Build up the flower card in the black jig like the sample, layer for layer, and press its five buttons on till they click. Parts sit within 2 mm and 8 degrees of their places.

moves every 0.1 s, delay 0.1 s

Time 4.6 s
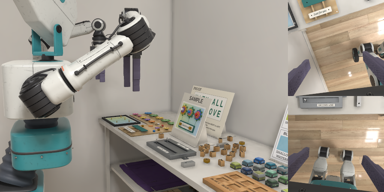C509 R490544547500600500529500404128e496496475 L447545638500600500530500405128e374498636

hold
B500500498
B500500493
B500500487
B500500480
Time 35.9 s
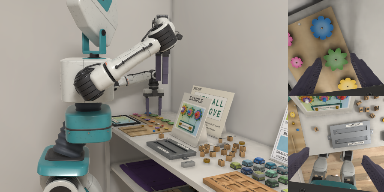C509 R522544607500600500517500401128e519496534 L516615755500600500598500521069e451558718

hold
hold
L500499500
L500495500500500500496
L498490500
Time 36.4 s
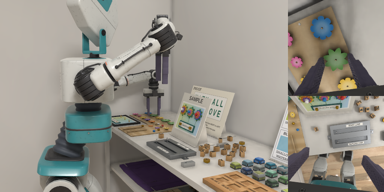C509 R522544607500600500517500401128e519496534 L516614755500600500598500521057e452558718

L488487499500501500500
L477487497500502500500
L462493495500503500500
L453497494500504500500e441459511
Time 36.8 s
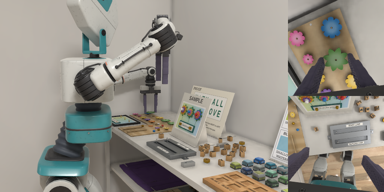C509 R522544607500600500517500401128e519496534 L509609754501600501598499519056e445555720

L450498492499505500500
L450499490498504500500e456423496
L450499490498504500500
L448500492498503500500
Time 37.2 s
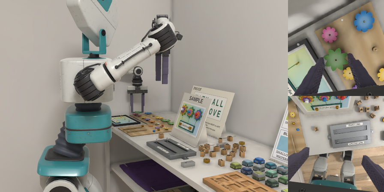C509 R522544607500600500517500401128e519496534 L487609750500600502599500512056e421529721

L451501493499503500500
L458502494499503500500
L469504496499502501500
L480505498
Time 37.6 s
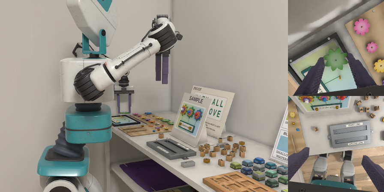C509 R522544607500600500517500401128e519496534 L467609747501600500600499508056e409510713

L490506499500501501500
L497506499
L500504500
hold
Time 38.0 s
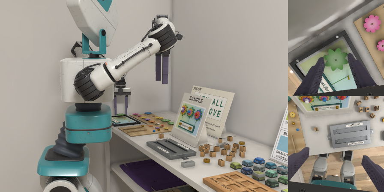C509 R522544607500600500517500401128e519496534 L463612746500600500600500506056e407508711

hold
hold
L500501500499500499500
L500502500499500498500
L500505500
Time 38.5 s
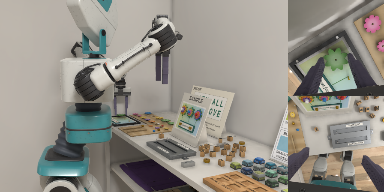C509 R522544607500600500517500401128e519496534 L463612746501600499600499507056e407509712

L500507500
L500509500
L500509500
L500506500
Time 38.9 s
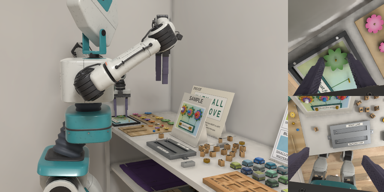C509 R522544607500600500517500401128e519496534 L463616746502600499600498507056e407510712

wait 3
L500500500500500500510
L500500500500500500505
hold
hold
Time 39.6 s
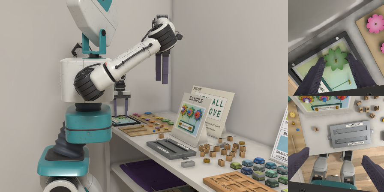C509 R522544607500600500517500401128e519496534 L463617746502600499600498507056e408510713

hold
hold
L500496500
L500491500
L505487497500499500500
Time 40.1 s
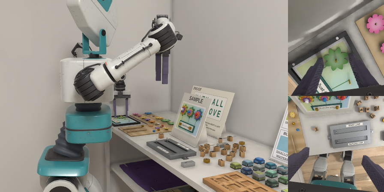C509 R522544607500600500517500401128e519496534 L463616746502600499600498507061e408510712

L515487493
L528488489500498500508
L540491485500497500500
L546495481500496501500
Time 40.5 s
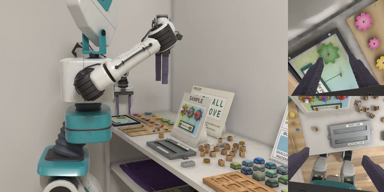C509 R522544607500600500517500401128e519496534 L470610744502600499600498508061e409510713

L548498480500496501500
L548500481500496500500
L548500481500496499500
L548500482500496499500e534575509
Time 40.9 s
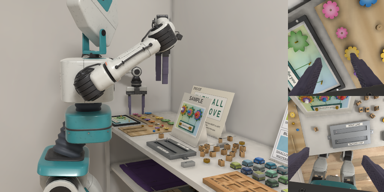C509 R522544607500600500517500401128e519496534 L491609735500600499599500514069e420524720

L548501482500496500500
L550499481501496500500
L549500480501496500500
L546499481501497500500
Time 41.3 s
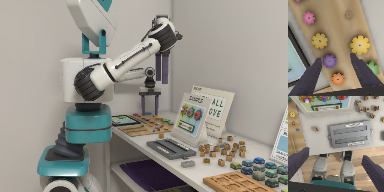C509 R522544607500600500517500401128e519496534 L513609727500600499598500521069e439555720

L541500483501498500500
L532502487501498499500
L522503491
L513504495501499499500
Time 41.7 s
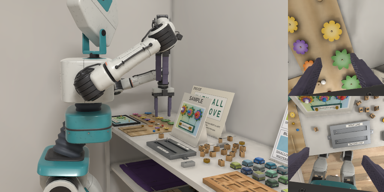C509 R522544607500600500517500401128e519496534 L531609720500600500597500526069e459563714

L505506498
L501505500
hold
hold
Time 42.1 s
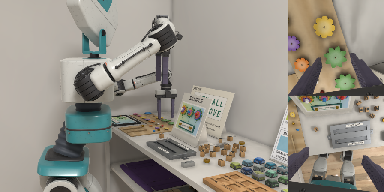C509 R522544607500600500517500401128e519496534 L534611719500600500596500527069e462564712

L500500500
hold
L500503500
L499507500
L499509500
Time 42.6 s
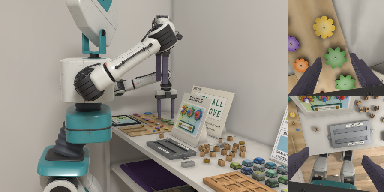C509 R522544607500600500517500401128e519496534 L534612719500600501596499526069e461564713

L500507500
L500504500
hold
hold
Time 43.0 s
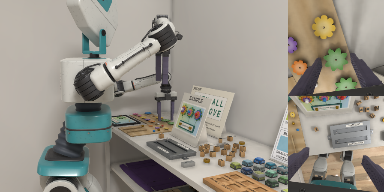C509 R522544607500600500517500401128e519496534 L534615719500600500596500526069e461565712

L500499500499500500484
hold
L500500500
hold
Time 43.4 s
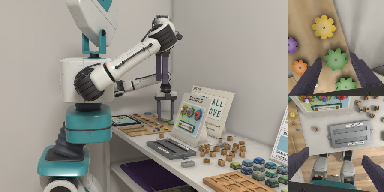C509 R522544607500600500517500401128e519496534 L534615719500600500596500526069e461565712

hold
hold
L500499500
L500495500500500500495
L498490501
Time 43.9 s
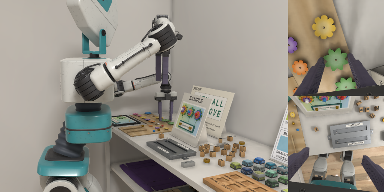C509 R522544607500600500517500401128e519496534 L534615719500600500596500526057e461565712

L489487503500501500500
L478487505500502500500e478486513
L464492507500503501500e462480518
L453497510500504501500e450477518
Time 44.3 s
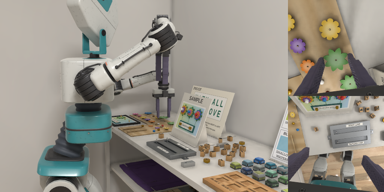C509 R522544607500600500517500401128e519496534 L529610720501600500597499525057e456561715

L449500511499505500500
L449500511499505500500
L449500510499505501500
L449499510499505501500e454427496
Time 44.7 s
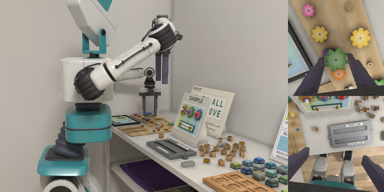C509 R522544607500600500517500401128e519496534 L507609725501600501598499518057e432547722

L450499510499505500500e463430488
L450500510499504500500
L454501510499503500500
L461502509500503501500
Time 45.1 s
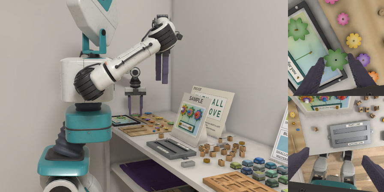C509 R522544607500600500517500401128e519496534 L485609729501600500599499511057e414517717

L472503506500503501500
L482505504
L491506503
L498506501
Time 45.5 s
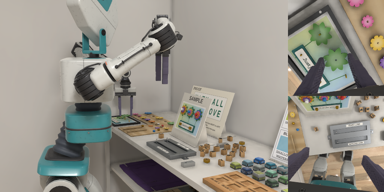C509 R522544607500600500517500401128e519496534 L471611731500600500600500507057e407509712

L500504500
hold
hold
L500501500500501499500
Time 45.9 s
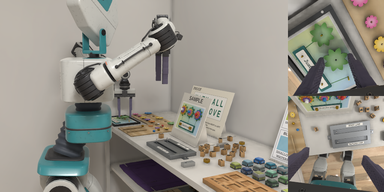C509 R522544607500600500517500401128e519496534 L471612731500600500600500507057e407509712

L500502500499501499500
L500504500499500499500
L500507499
L500509499
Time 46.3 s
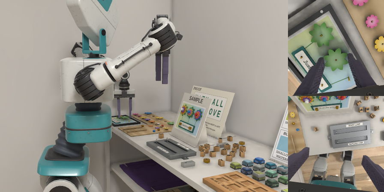C509 R522544607500600500517500401128e519496534 L471614731501600499600499507057e407509712

L500509500
L500505501
L500502500
hold
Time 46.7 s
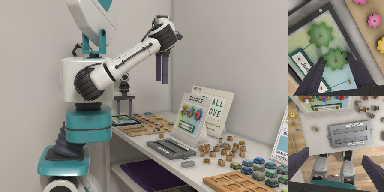C509 R522544607500600500517500401128e519496534 L471617731501600499600499506057e408510713

hold
L500499500500500500510
L500499500500500500505
hold
hold
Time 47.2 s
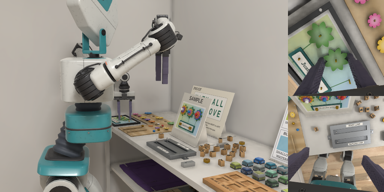C509 R522544607500600500517500401128e519496534 L471617731501600499600499506058e408510713

hold
L500495500
L502489500
L511486496500503500500
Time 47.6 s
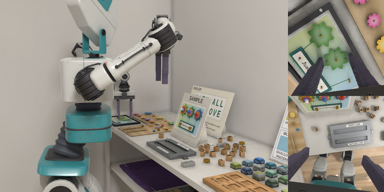C509 R522544607500600500517500401128e519496534 L471615731501600499600499506062e408510713

L521487490500506500508
L534490485500510501500
L544493481500513501500
L549496479500513500500
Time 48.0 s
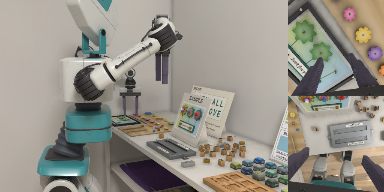C509 R522544607500600500517500401128e519496534 L483609726501600499600499494062e411514715

L549499478500513500500
L549500479501514500500
L549501480501514499500
L549501479501513499500
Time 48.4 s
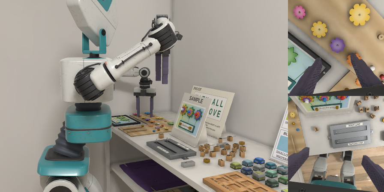C509 R522544607500600500517500401128e519496534 L505609717500600499596500474070e427541722

L549500478501514500500
L549500477501514500500e556524483
L548500478501514500500e551507484
L544500481501513499500e542500485
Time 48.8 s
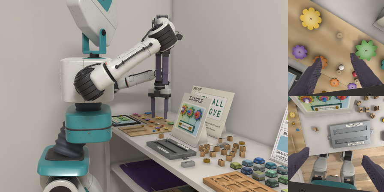C509 R522544607500600500517500401128e519496534 L527609708500600499589500454070e452561716

L538501484501511499500
L527503488500508499500
L517505492500505499500
L509506497
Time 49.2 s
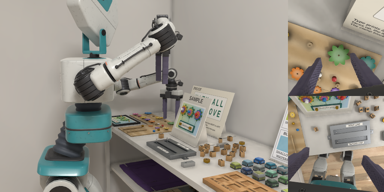C509 R522544607500600500517500401128e519496534 L541610702499600500581500441070e469562710

L503506499
L500504501
hold
hold
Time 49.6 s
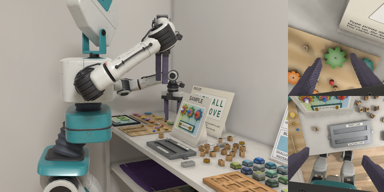C509 R522544607500600500517500401128e519496534 L543612701500600500580500441070e470563709

hold
L500505500
L500509500
L499508500
L500505500
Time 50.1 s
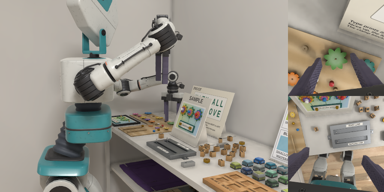C509 R522544607500600500517500401128e519496534 L543614701500600500580500441070e470563709

hold
L500501500
L500500500500500500484
hold
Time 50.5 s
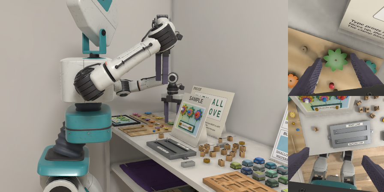C509 R522544607500600500517500401128e519496534 L543615701500600500580500441070e470564709

hold
L500500500
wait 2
L500499500
L500495500500500500495
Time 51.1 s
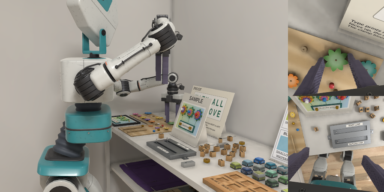C509 R522544607500600500517500401128e519496534 L543615701500600500580500441057e470564709

L498490500
L489487503500497500500
L477487506500493500500e479490515
L463492509500488500500e464485522
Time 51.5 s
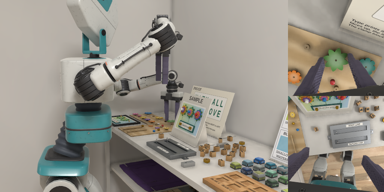C509 R522544607500600500517500401128e519496534 L541611702500600500582500442057e468563710

L452497512499485501500
L448500513499484501500
L448500513499484501500
L448500513499484501500
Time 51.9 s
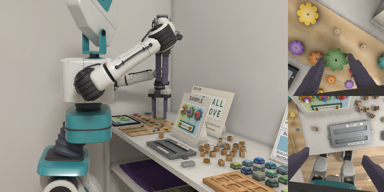C509 R522544607500600500517500401128e519496534 L521609706501600501592500461057e448556719

L447500513499484501500
L447500513499483500500
L449500512499484500500
L454500511499486501500e462448487
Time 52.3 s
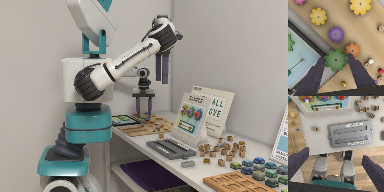C509 R522544607500600500517500401128e519496534 L498609712501600501599500485057e423535722

L461502510499487501500
L471504508500490500500
L481505505500494500500
L491506502
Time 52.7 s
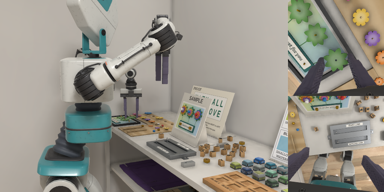C509 R522544607500600500517500401128e519496534 L480610716501600500600499504057e410517715

L497506501
L500504501
hold
hold
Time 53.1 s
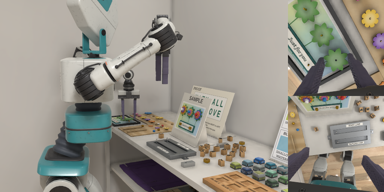C509 R522544607500600500517500401128e519496534 L478612716500600500600500506056e409515715

hold
L500501500
L500502500
L500504500
L500506500
L500509500
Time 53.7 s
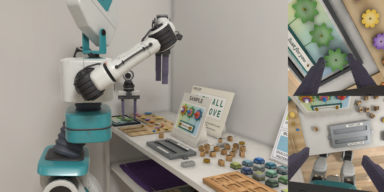C509 R522544607500600500517500401128e519496534 L478613716500600500600500506056e409516715

L500510500
L500506500
hold
hold
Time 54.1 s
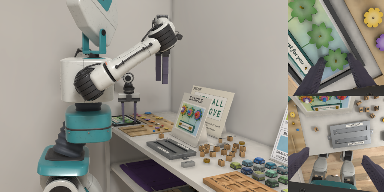C509 R522544607500600500517500401128e519496534 L478617716500600500600500506056e410517716

hold
hold
L500500500500500500510
L500500500500500500505
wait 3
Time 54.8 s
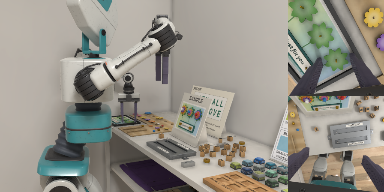C509 R522544607500600500517500401128e519496534 L478617716500600500600500506061e410517716

hold
L500497500
L500491500
L505487502500499500500
L515487506500497500500
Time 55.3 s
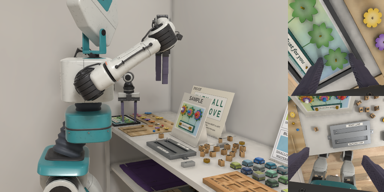C509 R522544607500600500517500401128e519496534 L478615716500600500600500506061e409516715

L527489511499494500500
L538491516500491500500
L545494519500490500500
L547498520501489500500
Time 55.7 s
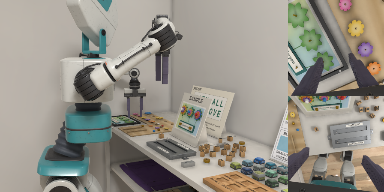C509 R522544607500600500517500401128e519496534 L489609721500600499599500515061e416525719

L547500521501489500500
L547500521501489500500
L544501519501490500500
L540501516502492500500
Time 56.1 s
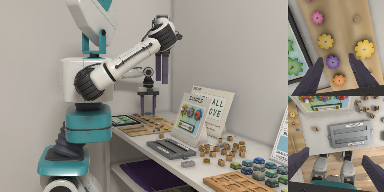C509 R522544607500600500517500401128e519496534 L510609731500600499595501532061e436549722

L532502513502493500500
L522503510502495499500
L513504507502498499500
L505505504
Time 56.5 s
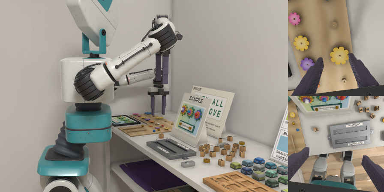C509 R522544607500600500517500401128e519496534 L524610736499600499591501542061e453557718

L501505501
hold
hold
hold
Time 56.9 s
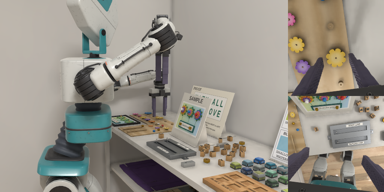C509 R522544607500600500517500401128e519496534 L525612737500600500591500542061e454558717

L500505500
L500509500500499500500
L500508500
L501505500
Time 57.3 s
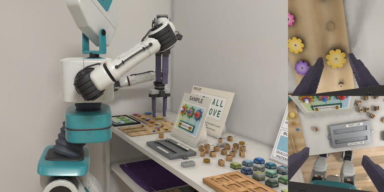C509 R522544607500600500517500401128e519496534 L525614737500600500590500543061e454558717

hold
hold
L499500500500500500482
hold
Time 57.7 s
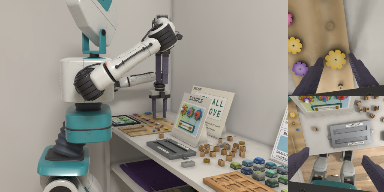C509 R522544607500600500517500401128e519496534 L525615737500600500590500543061e454559717

hold
hold
hold
hold
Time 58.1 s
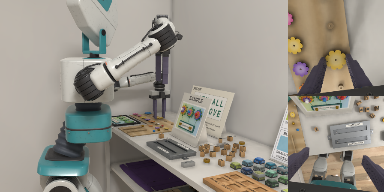C509 R522544607500600500517500401128e519496534 L525615737500600500590500543048e453559717

L500499500
L500495500500500500494
L499490500
L490487502e489489506
L478487504e476487509
